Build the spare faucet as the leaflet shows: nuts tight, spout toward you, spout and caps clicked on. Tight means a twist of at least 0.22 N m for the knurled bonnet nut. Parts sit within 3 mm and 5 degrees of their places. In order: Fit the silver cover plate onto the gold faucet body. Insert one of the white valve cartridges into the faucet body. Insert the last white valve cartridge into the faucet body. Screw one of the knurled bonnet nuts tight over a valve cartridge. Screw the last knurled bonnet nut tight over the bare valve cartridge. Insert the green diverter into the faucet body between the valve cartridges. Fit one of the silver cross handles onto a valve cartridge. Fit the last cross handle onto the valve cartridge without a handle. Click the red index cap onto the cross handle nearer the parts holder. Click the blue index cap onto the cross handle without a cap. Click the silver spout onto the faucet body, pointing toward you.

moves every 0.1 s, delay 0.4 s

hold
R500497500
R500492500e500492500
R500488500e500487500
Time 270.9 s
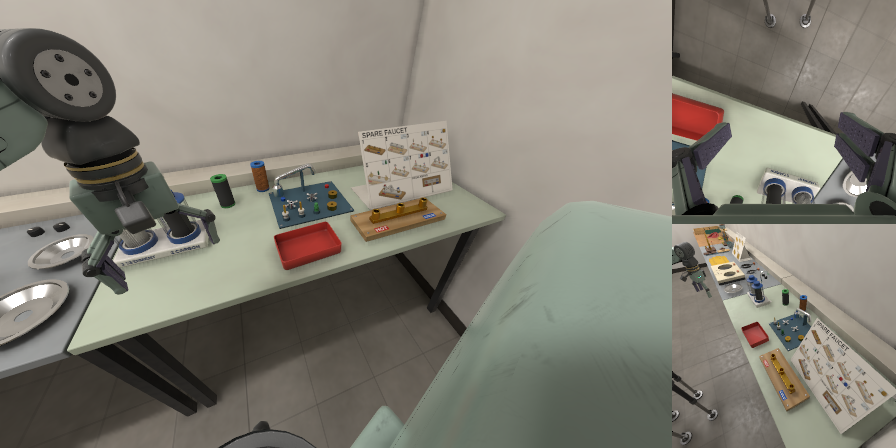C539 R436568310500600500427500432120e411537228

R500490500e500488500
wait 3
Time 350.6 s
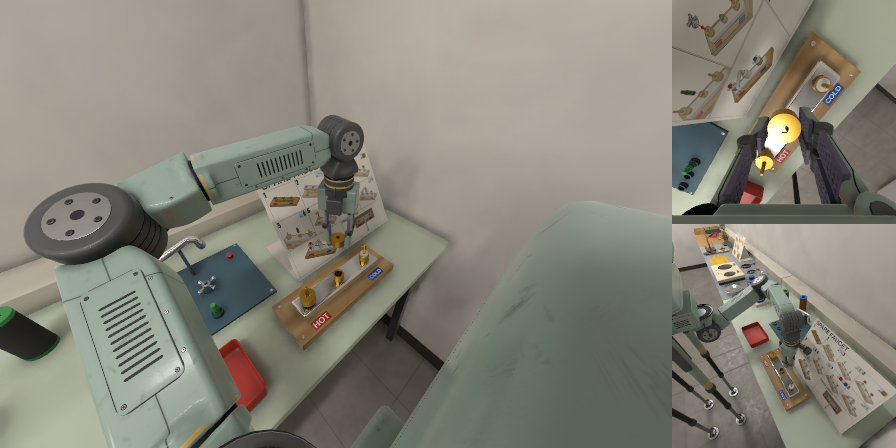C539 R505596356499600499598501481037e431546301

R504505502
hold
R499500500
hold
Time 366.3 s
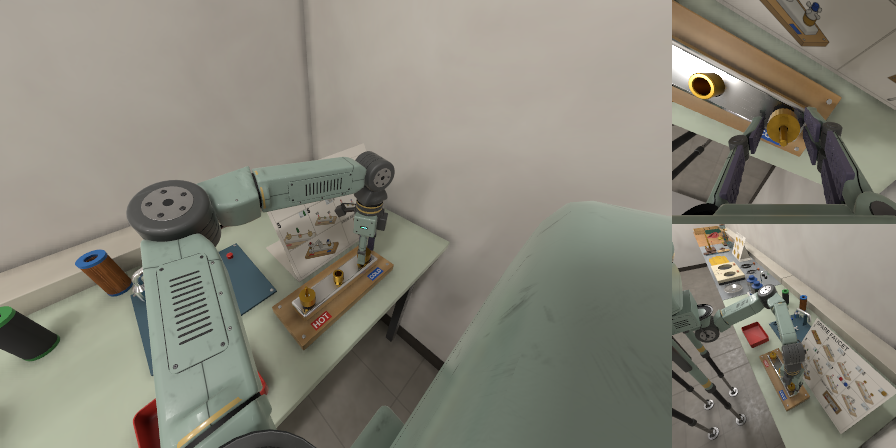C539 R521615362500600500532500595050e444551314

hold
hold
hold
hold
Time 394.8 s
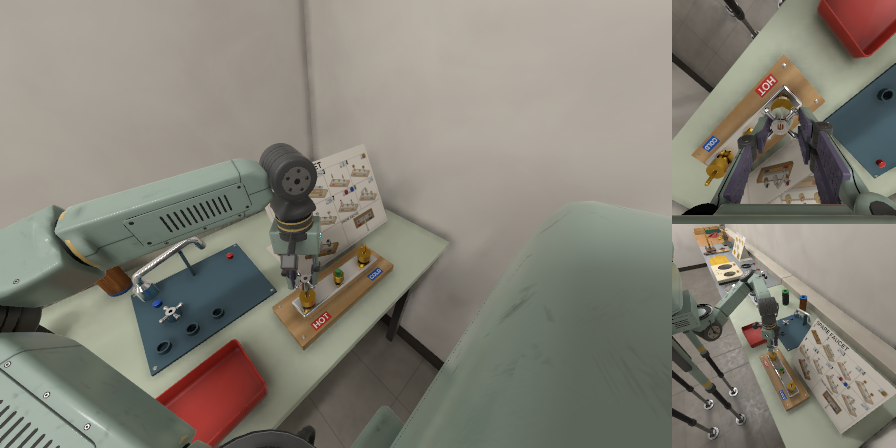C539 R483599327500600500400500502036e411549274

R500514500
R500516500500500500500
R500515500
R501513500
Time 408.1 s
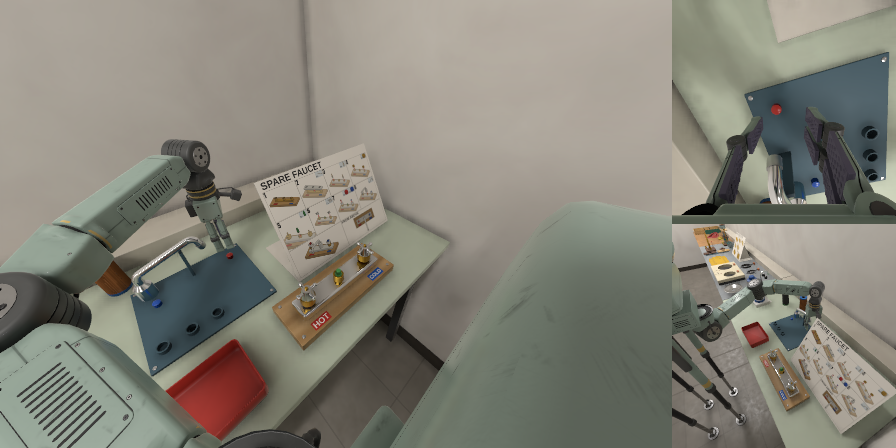C539 R417612371501600500547499412053e410562281

hold
R500500500500500500487
hold
hold
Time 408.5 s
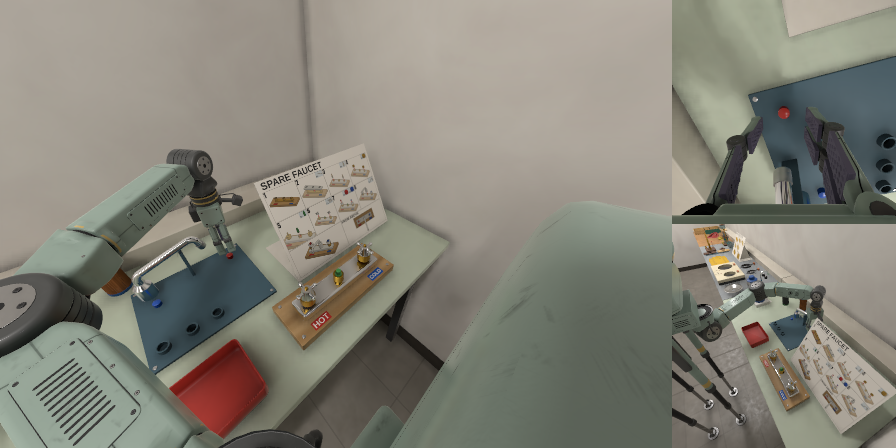C539 R416617372500600500548500412053e410565283

hold
hold
hold
R500508500
R500523500500499500500
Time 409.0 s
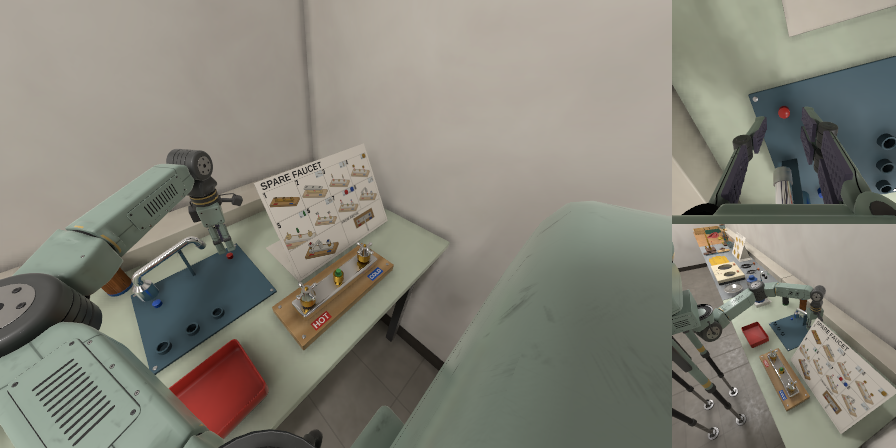C539 R416617372500600500548500412040e410565283

R499530500
R499525500
R500515500
hold
hold
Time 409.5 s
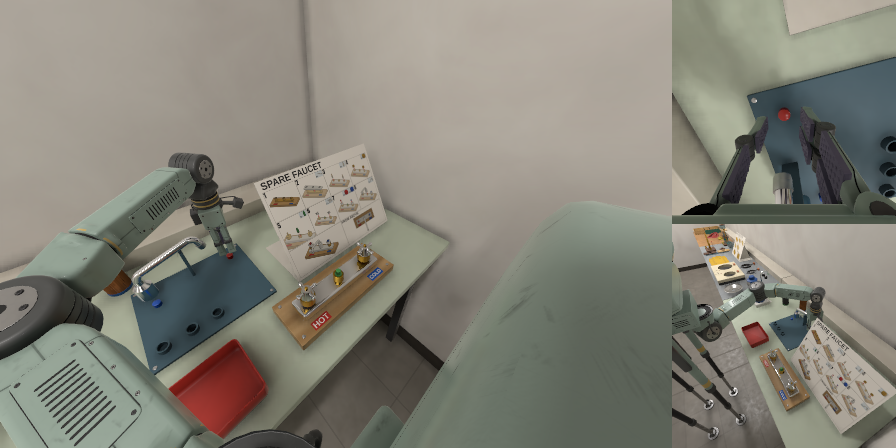C539 R416621372500600500549500413040e410567283

hold
R500500500500500500469
hold
hold
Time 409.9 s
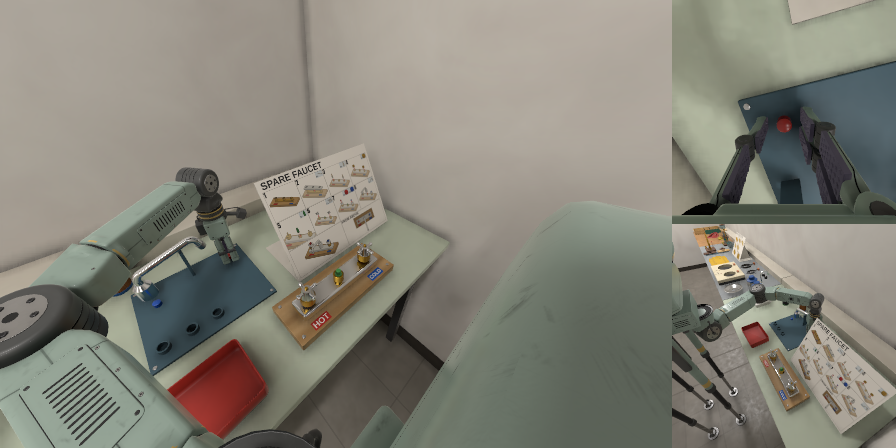C539 R416628372500600500549500413040e409571282

hold
hold
hold
hold
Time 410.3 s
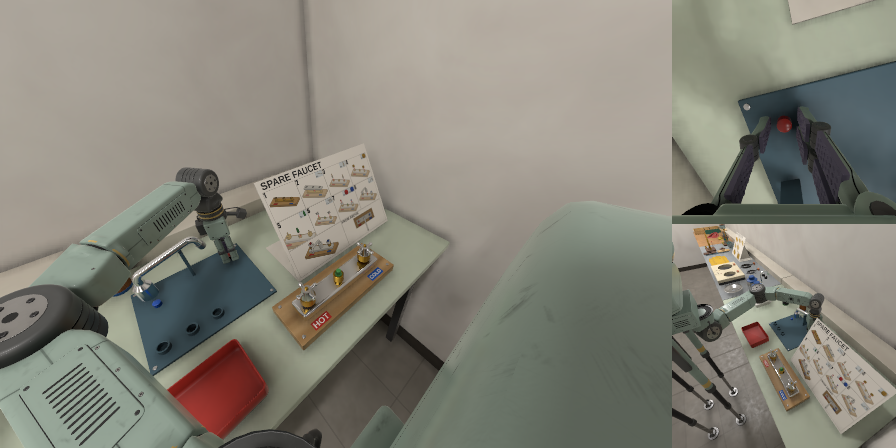C539 R416628372500600500549500413029e409571282

hold
R500498499
R501488497
R503476492
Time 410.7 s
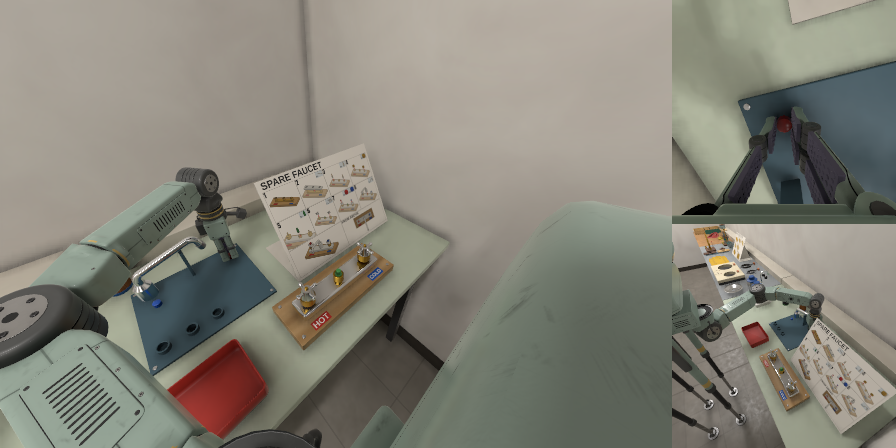C539 R416628372500600500549500413017e409571282

R510470478
R517471462
R522475454e487490462
R526478454
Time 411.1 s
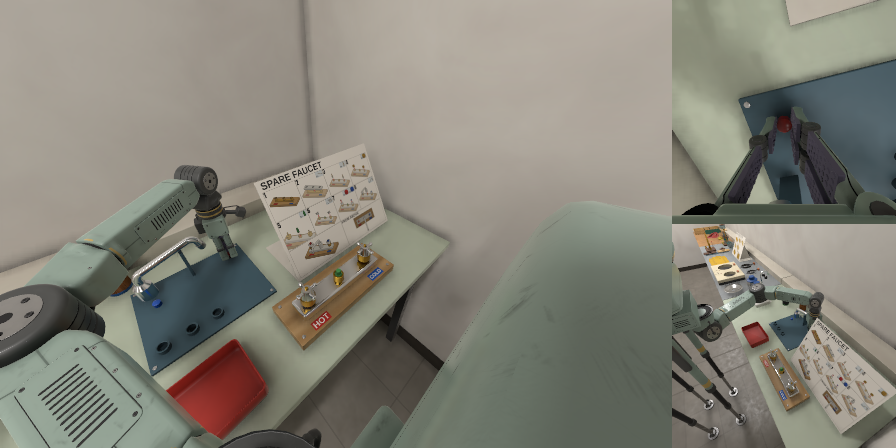C539 R416625372500600500549500413017e409570282

R531481456
R535481457
R539483460
R543484465
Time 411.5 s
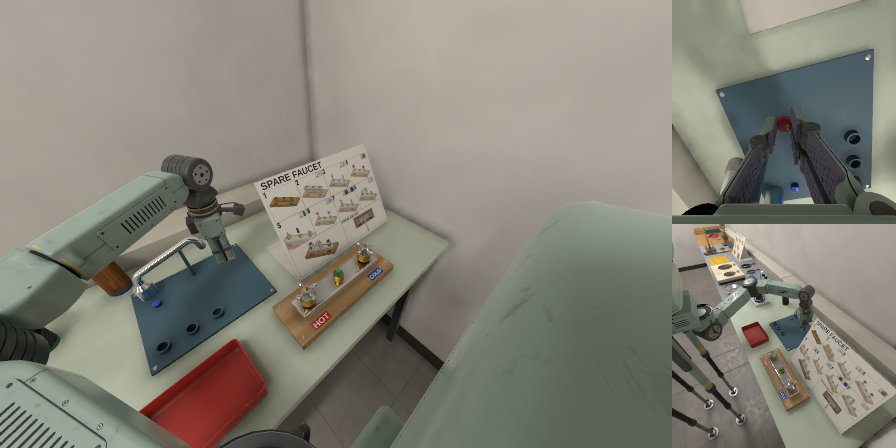C539 R424614357499600501549501413017e405564270

R547485469
R550486473
R552488479
R555489484
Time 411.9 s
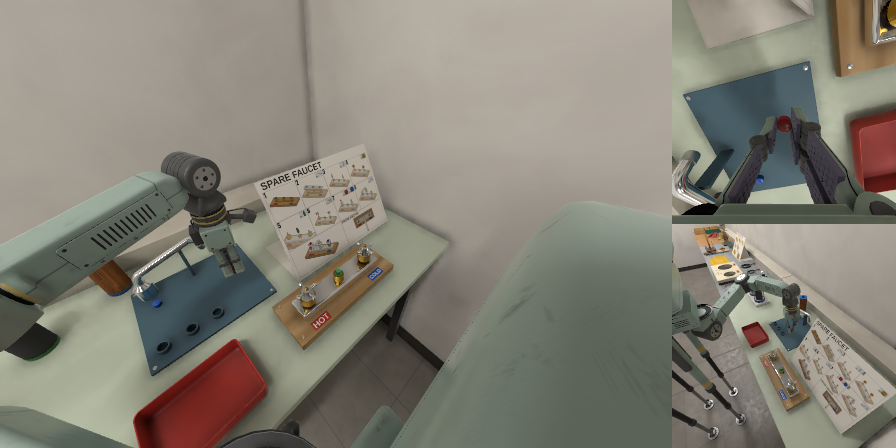C539 R439606340499600501549501413017e403559258

R557491489
R556494493
R548499496
R537504499
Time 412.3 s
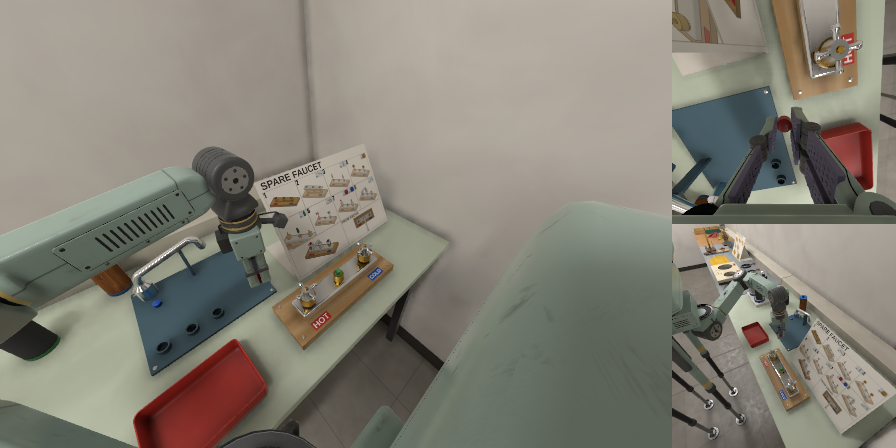C539 R460600329499600501549501413017e405553257

R520504500
hold
R501500500
hold
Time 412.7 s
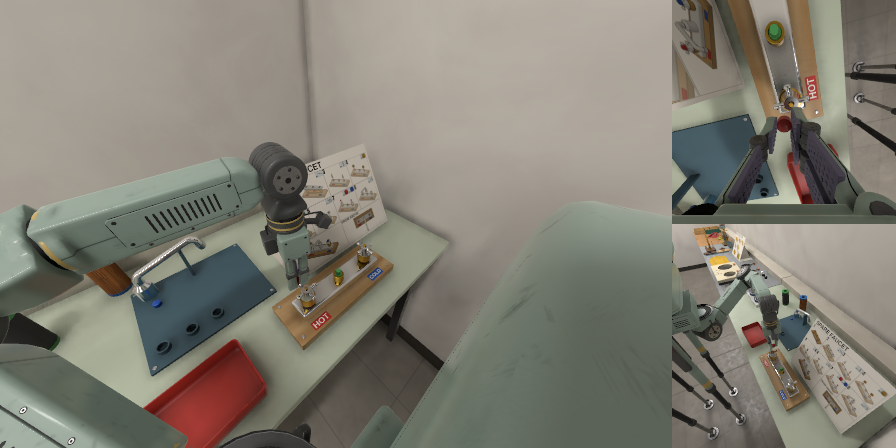C539 R480599327499600500549500413017e410546269

R500501500
R500506500
R500510500
R500511500
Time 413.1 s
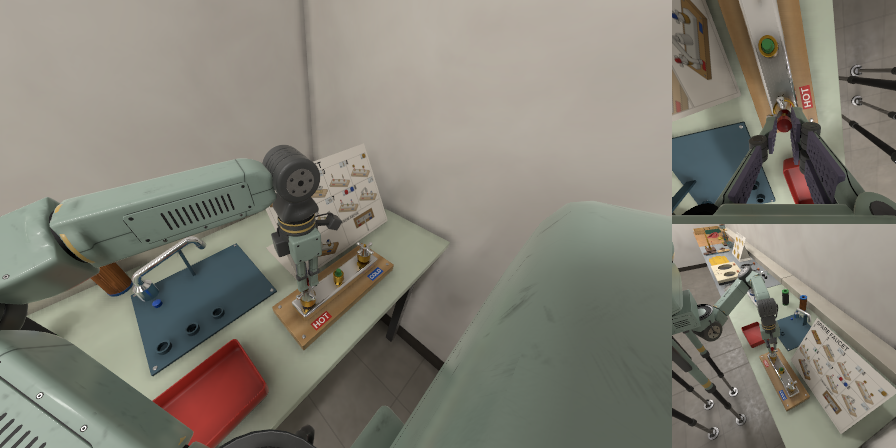C539 R484599327500600500549500413017e412545272

R500510500
R500510501
R500511501
R500513500
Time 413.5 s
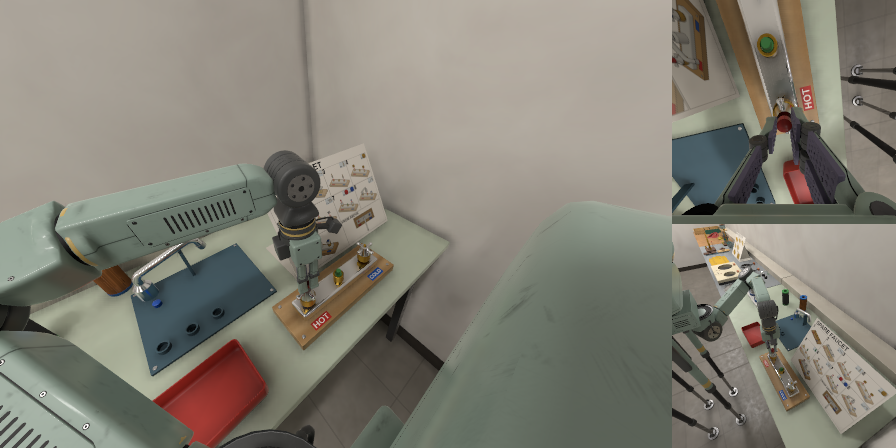C539 R484602327500600500549500413017e412546272

R500517500
hold
hold
R500507501
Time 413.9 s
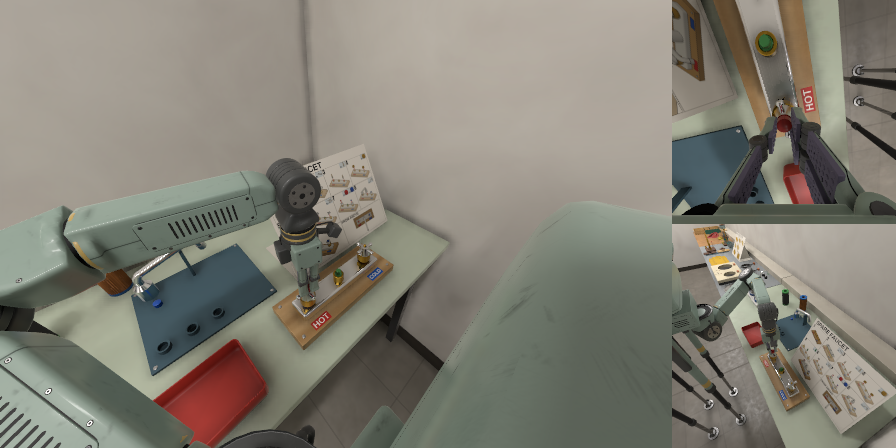C539 R484605327500600501549501413017e411547274

R500499501
R500497501
hold
hold
R500497501500500500523
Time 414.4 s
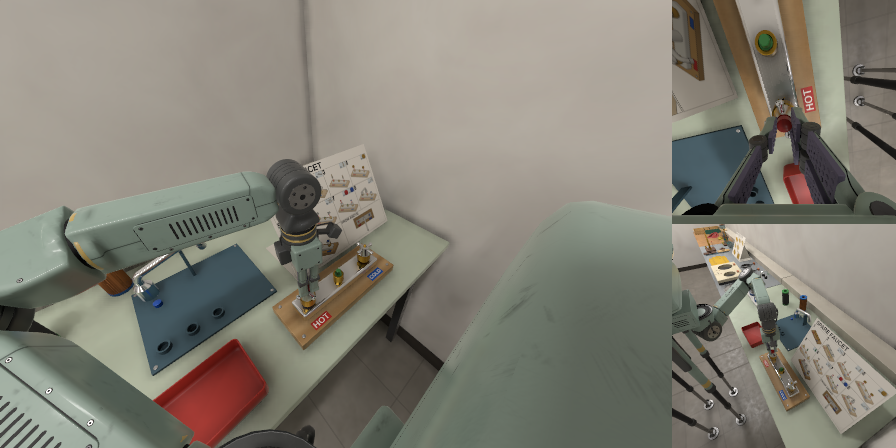C539 R484605327500600500549500413017e411547273

hold
hold
hold
hold
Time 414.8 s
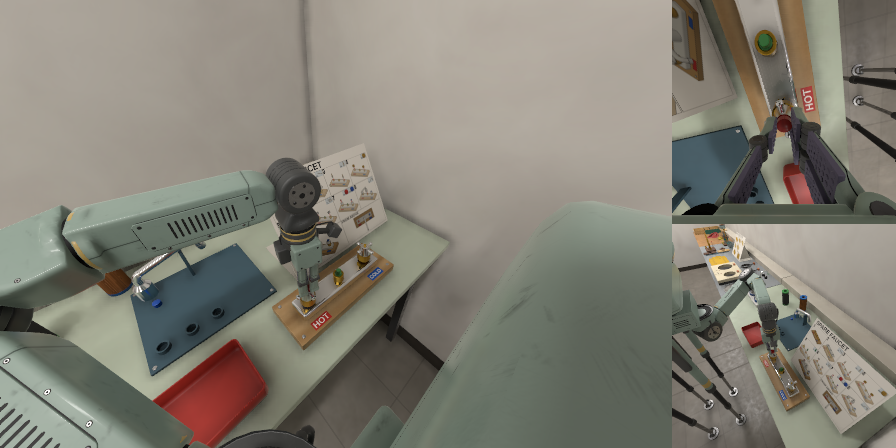C539 R484604327500600500549500413017e411547273

hold
R498494500500499500500
R495484500500496500500
R482480500500490500500
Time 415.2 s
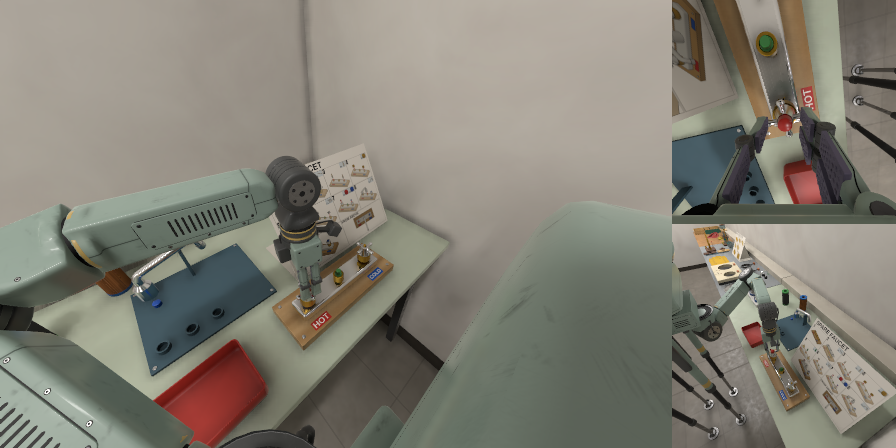C539 R484604327500600500549500413040e412547273

R463485501500483500500
R449494502500478500500
R445501502500476500500
R443505502500475500500
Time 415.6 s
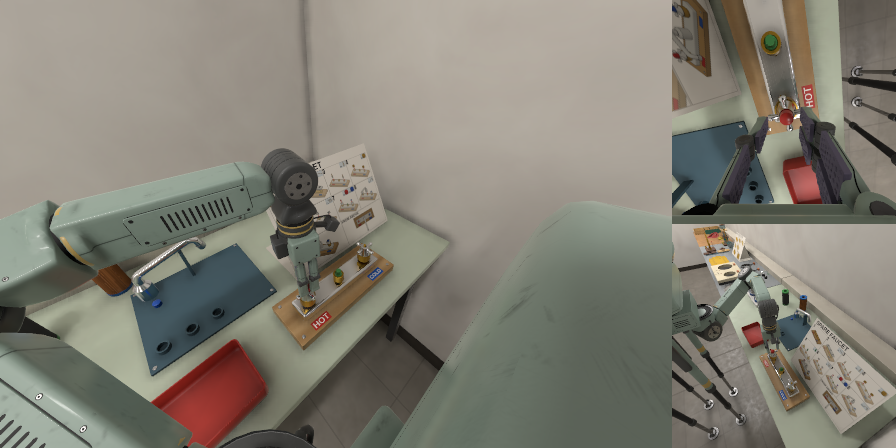C539 R482600327500600500552500415040e412546272

R443506502500475500500
R443508502500475501500
R446509503500476501500
R444510503500475501500
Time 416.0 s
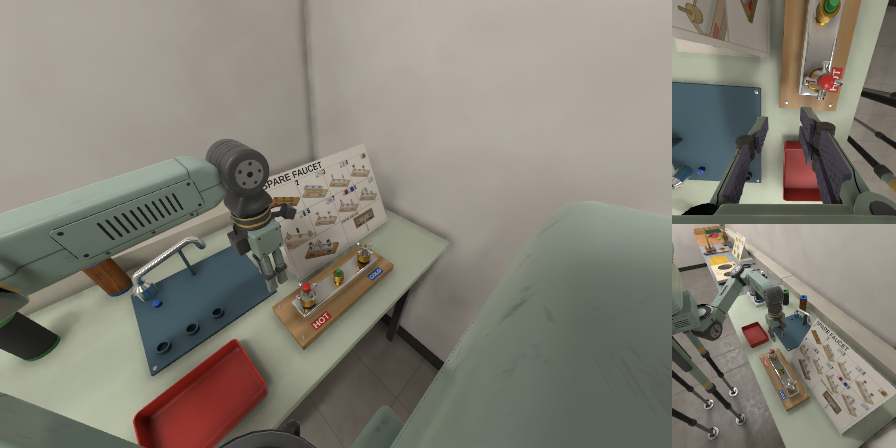C539 R462597328501600500576500435040e408545258

R445510502500476501500
R445511502500476501500
R447512503500476501500
R447513503500476500500
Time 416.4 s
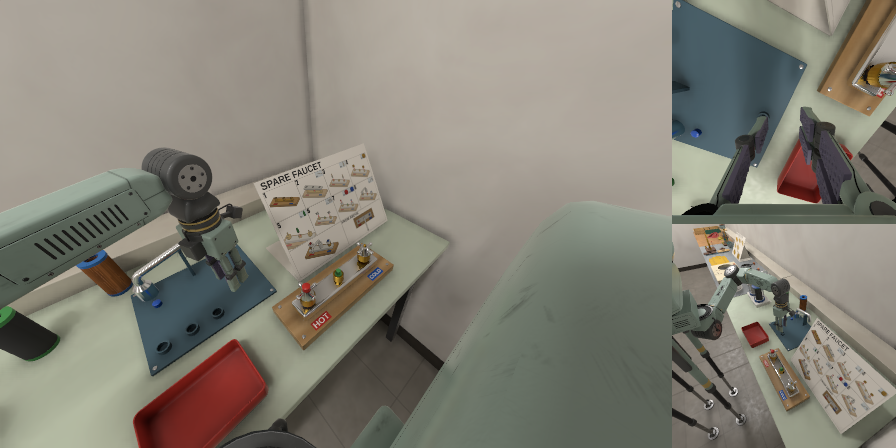C539 R438601328501600500594499466040e405548246

R445513503500476501500
R447514502500476501500
R447516503501476501500
R453518503501478501500
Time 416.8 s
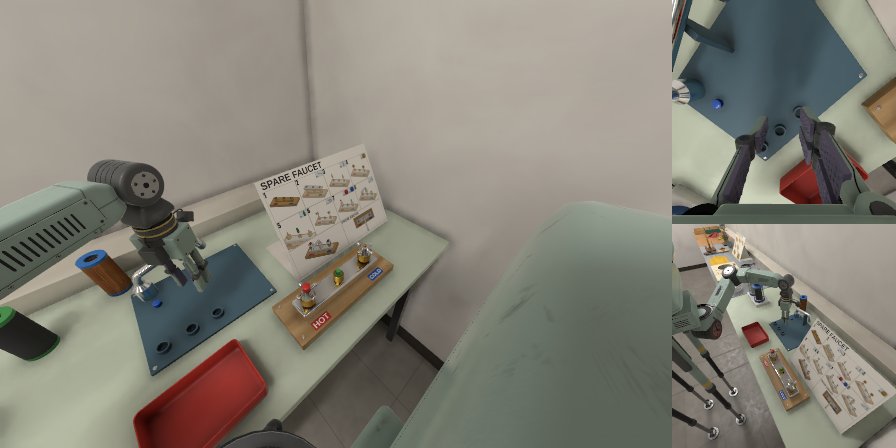C539 R415606329500600500600500501040e404550240

R463519502500482501500
R476515502500487501500
R491507502
hold
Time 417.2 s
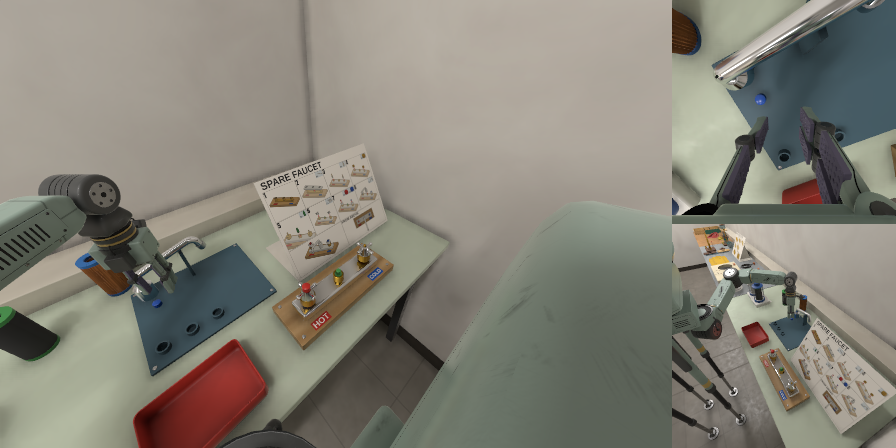C539 R393612330501600500594499535040e403553240

hold
hold
R500515500
R500529501
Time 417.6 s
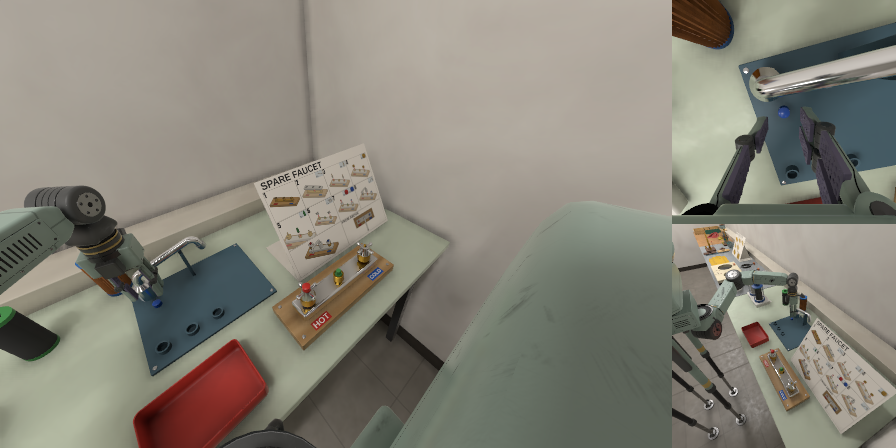C539 R384617330500600500587500549040e402556242

R500531500
R500520501
R500509500
R500503500
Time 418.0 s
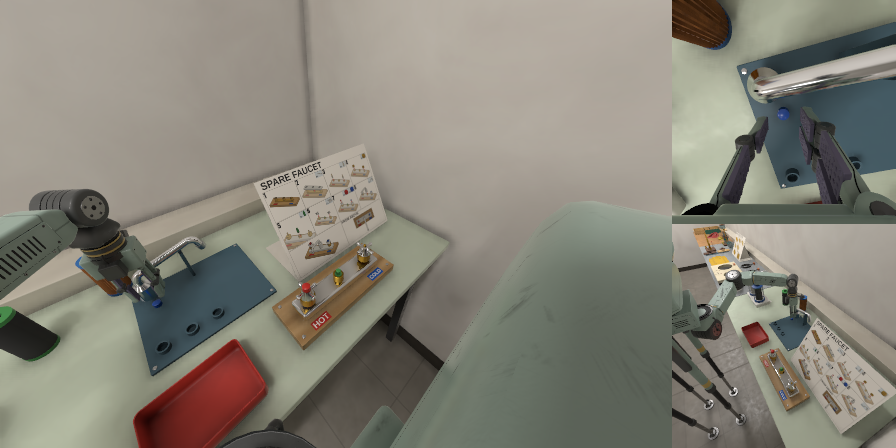C539 R384621330500600500587500549040e402557242

hold
hold
R500500500500500500469
hold
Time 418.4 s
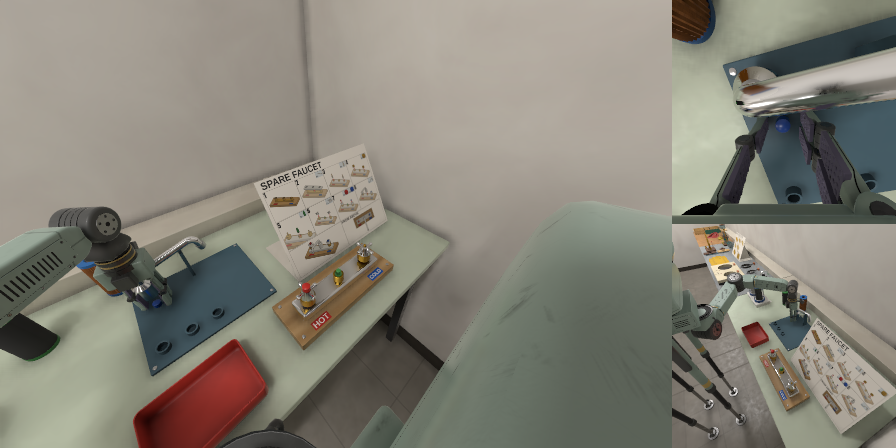C539 R384628331500600500587500549040e401561242

hold
hold
hold
hold
hold
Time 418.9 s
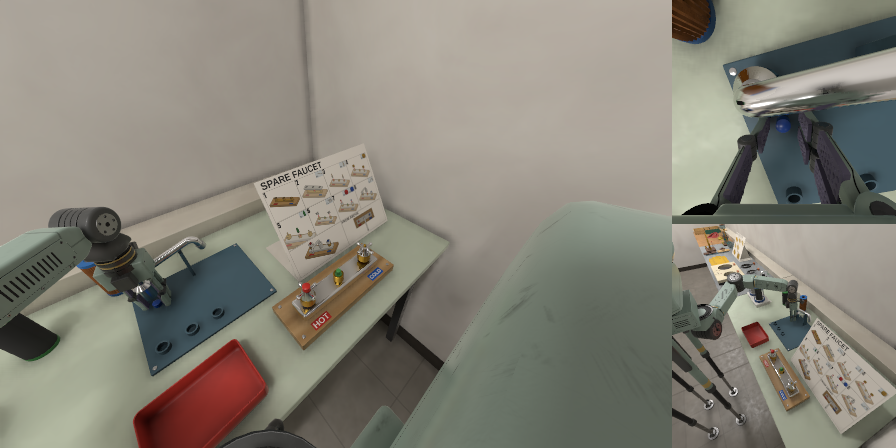C539 R384628331500600500587500549033e401561242

hold
hold
hold
R501498500
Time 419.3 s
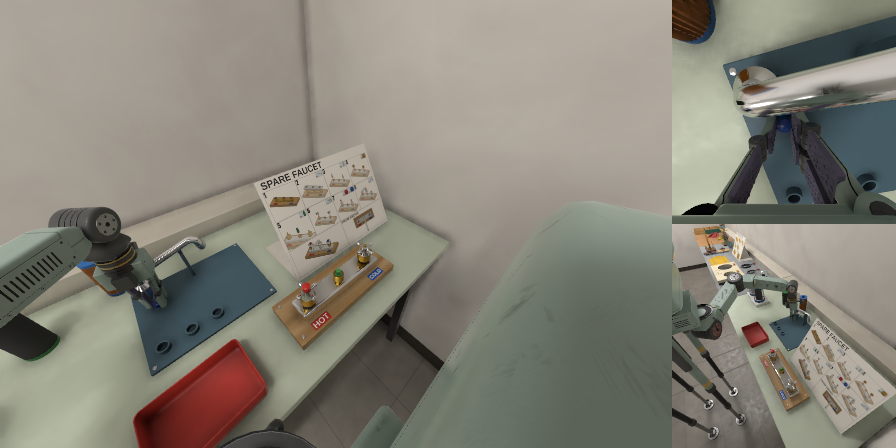C539 R384628331500600500587500549017e401561242

R503489499
R509478498
R525474496
R541477494
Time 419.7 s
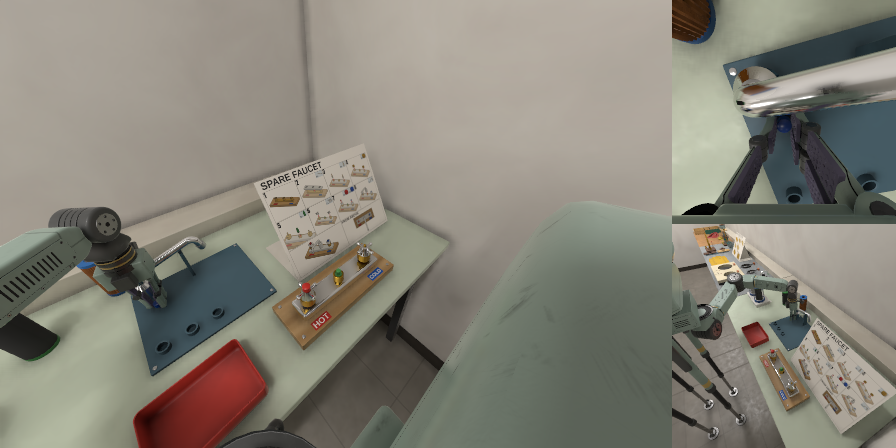C539 R384628331500600500587500549017e401561242

R550481493
R553484494
R553487496
R554488498e500500504
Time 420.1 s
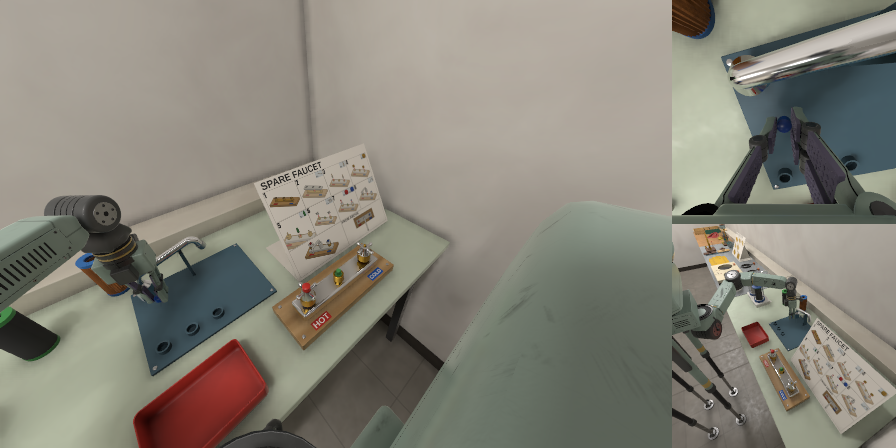C539 R392620329500600500587500549017e402557240

R554488500e497508509
R556489501e499503514
R554489503
R556489505e501498525
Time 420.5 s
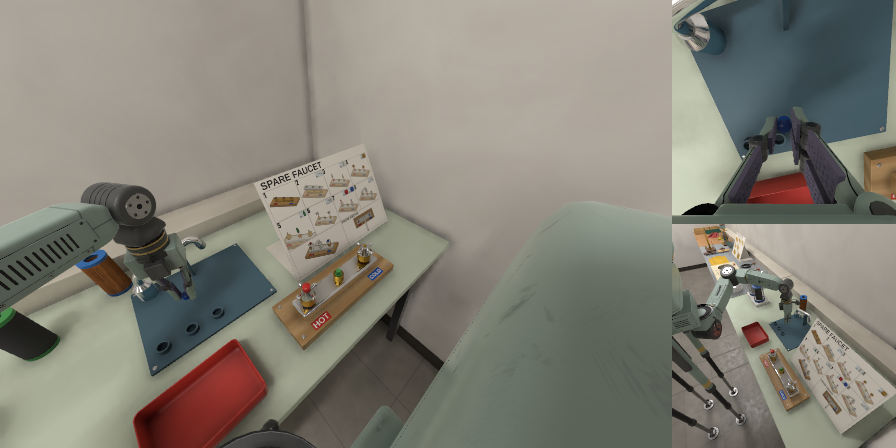C539 R413613327499600500587501549017e404550237

R555490507e500504531
R552491508e504499534
R553491511e509490537
R554491512e510496542
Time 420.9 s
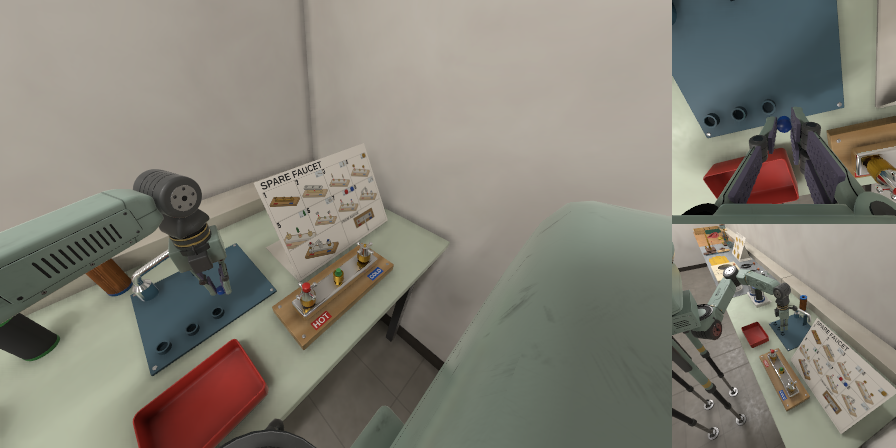C539 R436608328499600500587501549017e404549242

R553492514e510504546
R551492516e515499546
R551492518e520494546
R552493520e522504551
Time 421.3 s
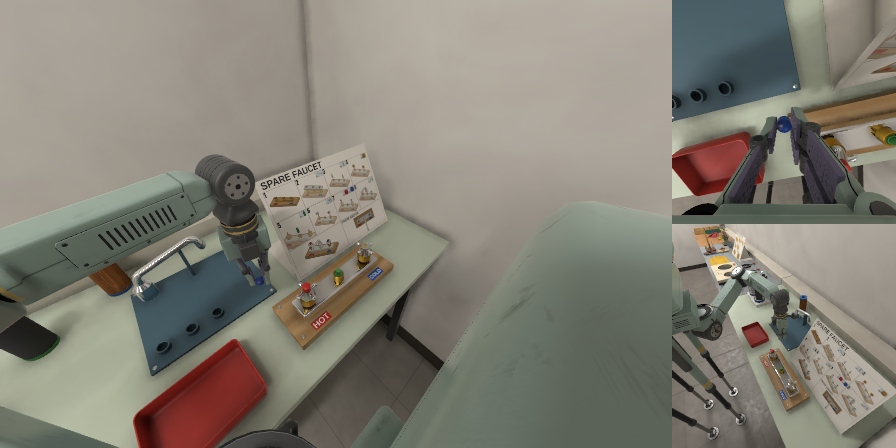C539 R458604332499600500587501549017e406548256

R550494522e526505550
R550494523e531499546
R549494524
R549495526
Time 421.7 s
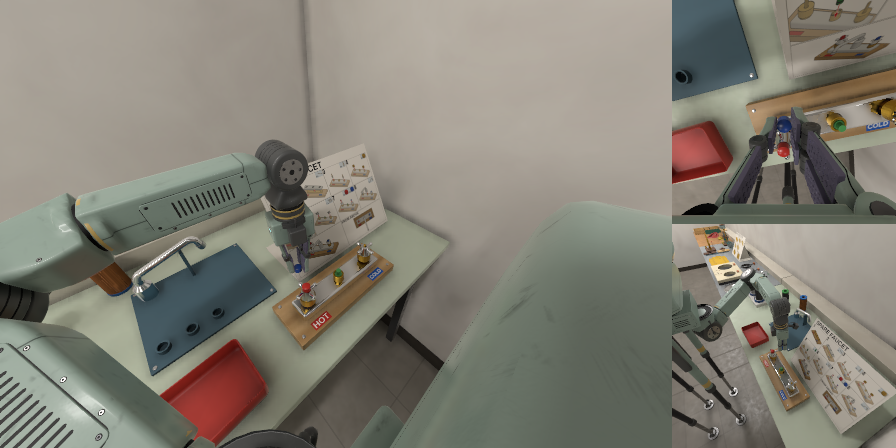C539 R480601339500600500587501549017e413547276

R548497528
R546499529
R538502525
R528505519
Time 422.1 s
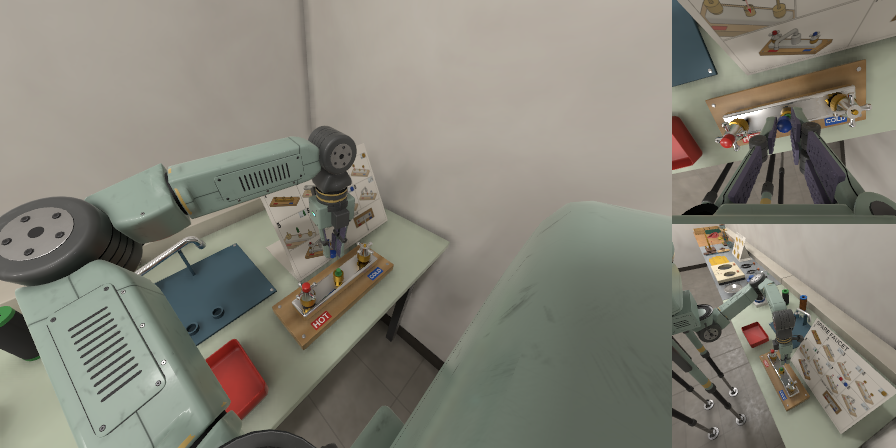C539 R501598349500600499587501549017e425547296

R514504511
R505502505
hold
hold
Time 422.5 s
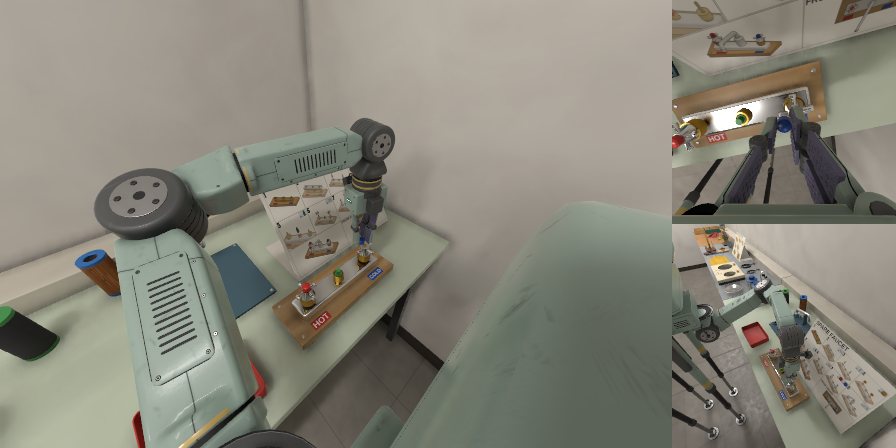C539 R518598359500600499587501549017e442545310

hold
hold
R499505500
R498510500
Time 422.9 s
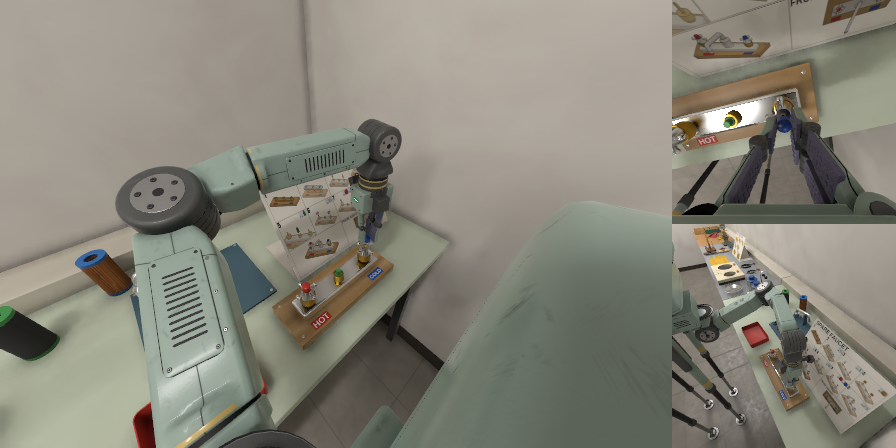C539 R521599362500600500587500549017e446545312

R498512500
R500510500
R500510500
R500511500
R500512500
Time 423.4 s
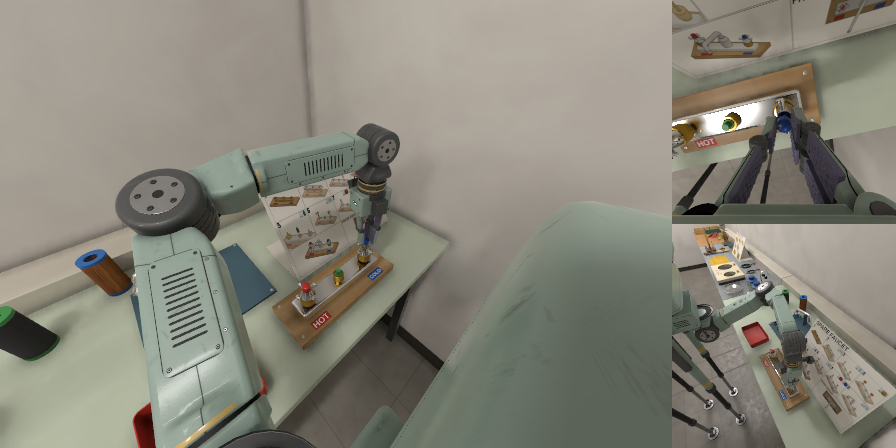C539 R520602362500600500587500549017e445546312

R500516500
R500516500
hold
hold
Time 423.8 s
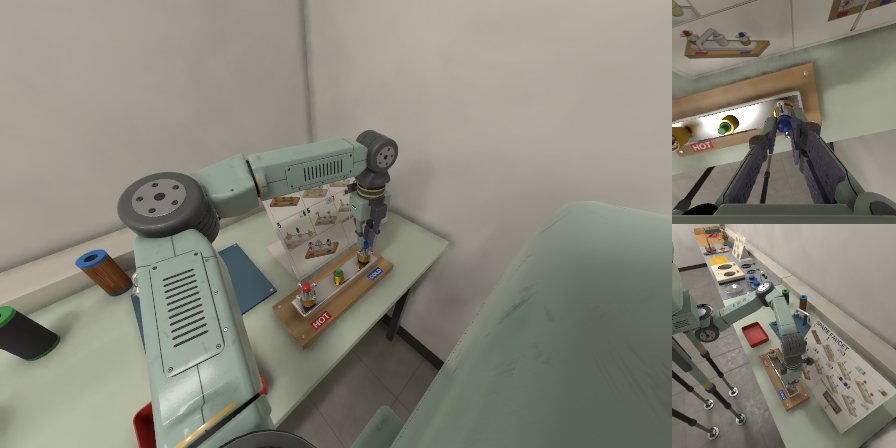C539 R520604362500600501587500549017e444548313

R500507500
R500499500e500502501
R500497500
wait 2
R500497500500500500528
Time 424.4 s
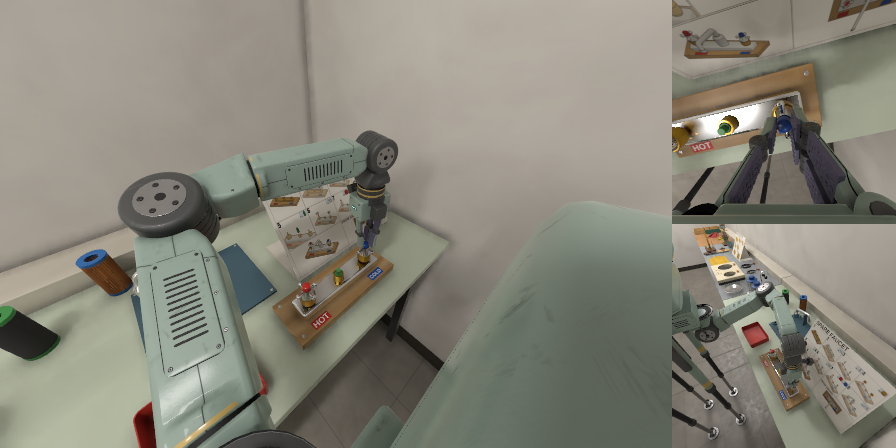C539 R520604362500600500587500549017e444548313

hold
hold
hold
hold
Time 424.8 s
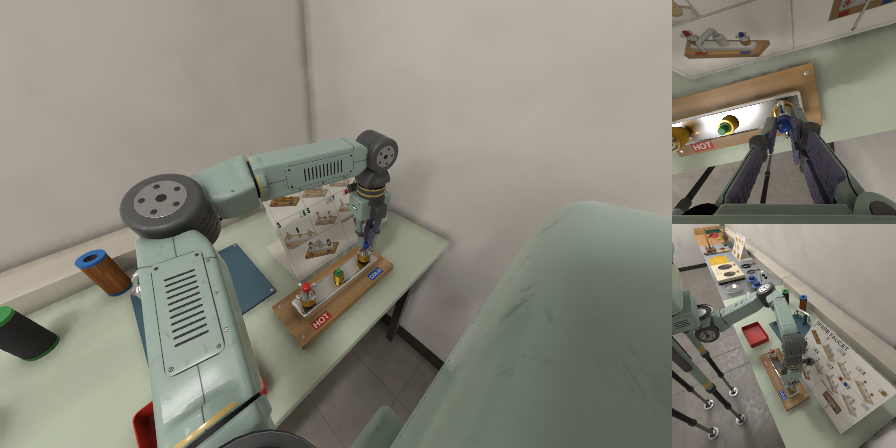C539 R520604362500600500587500549017e444549313

hold
hold
hold
R498494498500499500500
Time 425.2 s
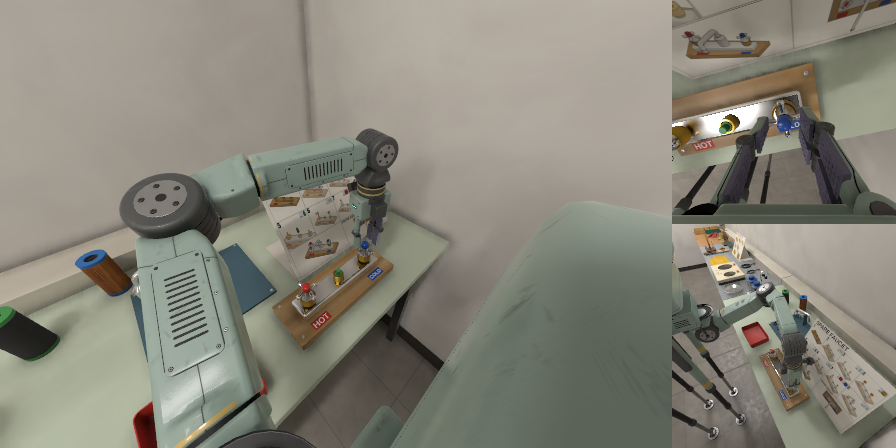C539 R520604362500600500587500549043e444548313

R495483497500497500500
R484478491500492500500
R467481482500486500500e471502480
R453487475500482500500e459508472
R449491475500482500500
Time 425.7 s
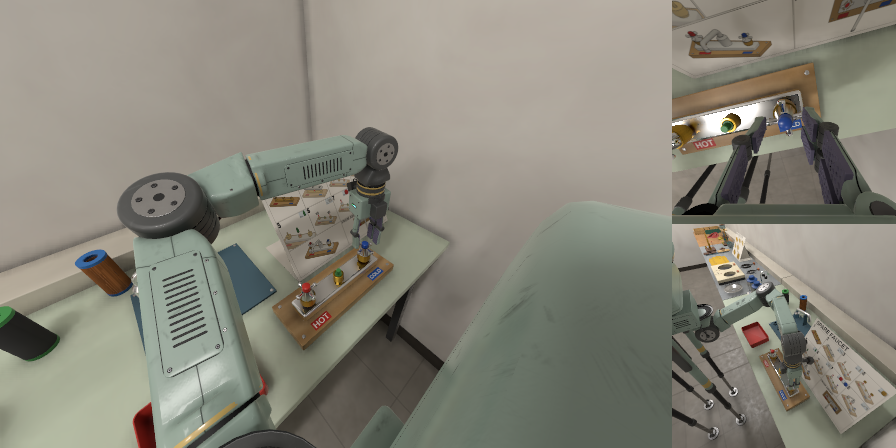C539 R520602361500600500587500550045e444548313

R449493476500481500500
R448495477499481500500
R446497478499480500500
R445497480499481500500e471502455
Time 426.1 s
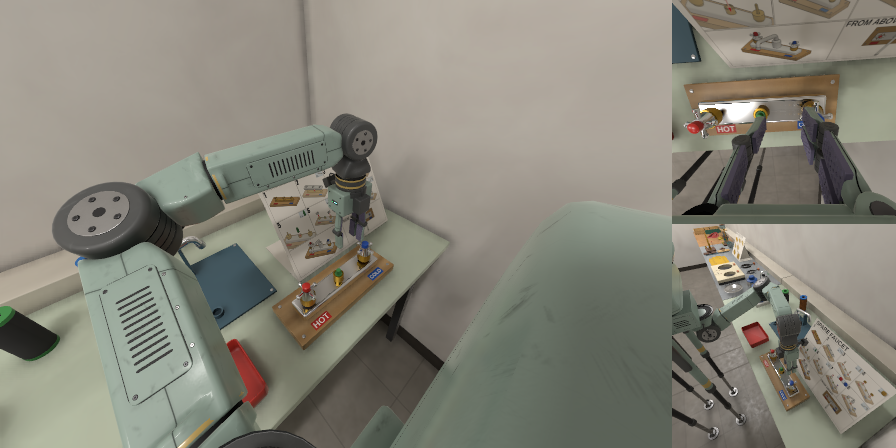C539 R505595353500600500575500566045e434547304

R446498481499481500500e474504455
R444498483499481501500e478504456
R443499485499480501500
R443499487500480500500
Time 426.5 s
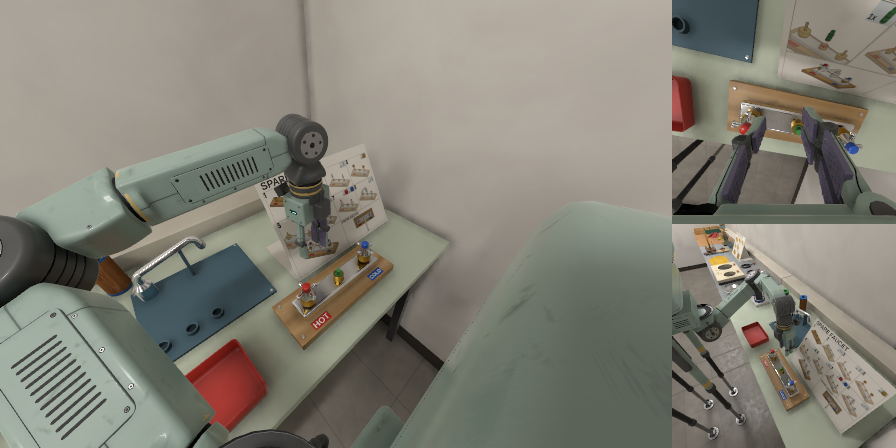C539 R484593344500600501554499584045e419546286

R443500489500481500500
R444500491499482501500
R443500493499481501500
R443500494500481501500e498497472
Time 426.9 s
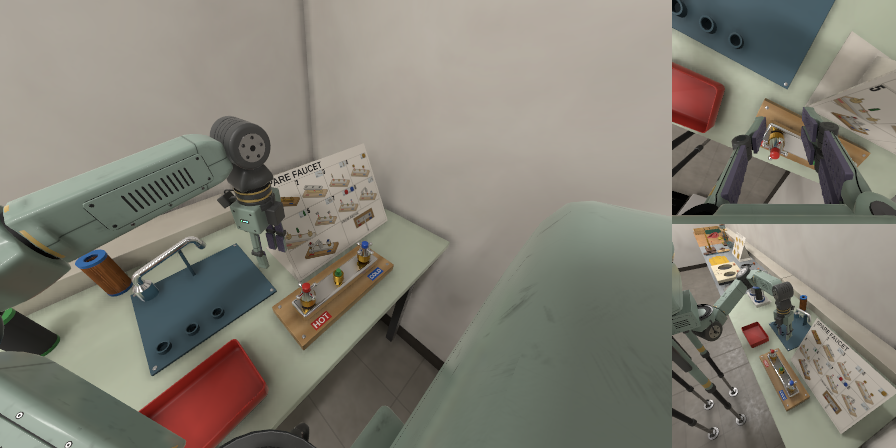C539 R460592337500600500528500596045e409547267

R443501496500481501500e499497477
R441501498500480501500
R442502501500481500500
R442503502500481500500
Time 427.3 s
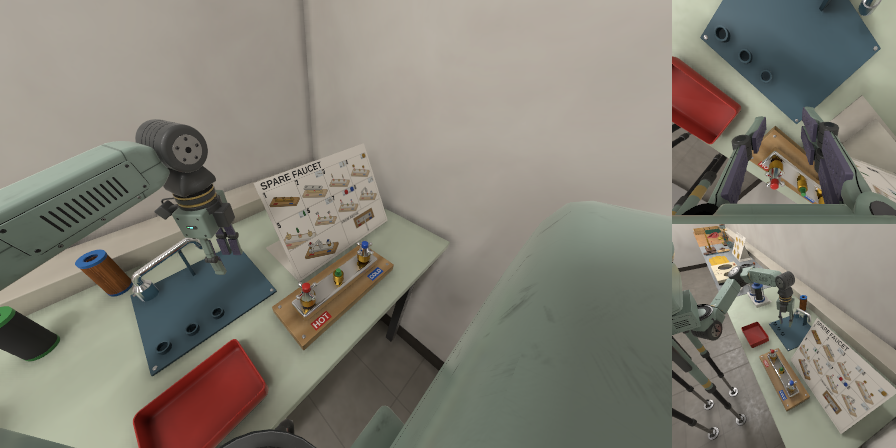C539 R437592333501600500502500600045e405548252

R443503504500481501500
R443504506500481501500
R444505508500481501500
R445506510500481501500
